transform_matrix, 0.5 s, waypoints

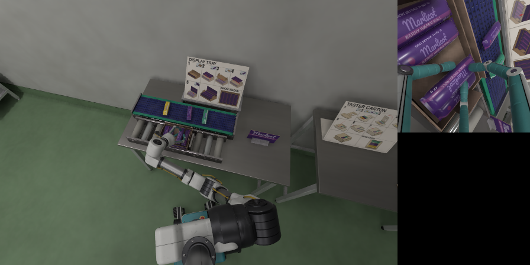R 609 12 51, 58 -46 -67, 1 -82 57, 30, tips 0 -23 199, 14 8 198, -21 13 199. Base. Head -10 62. Camera 40 -13 1111, 46 -8 -88, -17 -99 0
matrix: 0.817 0.005 0.577 0.609 0.334 -0.820 -0.464 0.012 0.471 0.572 -0.672 0.051; gripper: 0.030; thumb: 0.000 -0.023 0.199; index: 0.014 0.008 0.198; middle: -0.021 0.013 0.199
base: 0.000 0.000 0.000
head: -0.173 1.083

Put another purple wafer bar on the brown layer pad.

matrix: 0.817 0.007 0.577 0.610 0.334 -0.821 -0.463 0.012 0.471 0.571 -0.673 0.051; gripper: 0.033; thumb: 0.000 -0.025 0.199; index: 0.016 0.009 0.198; middle: -0.022 0.014 0.199
head: -0.172 1.083
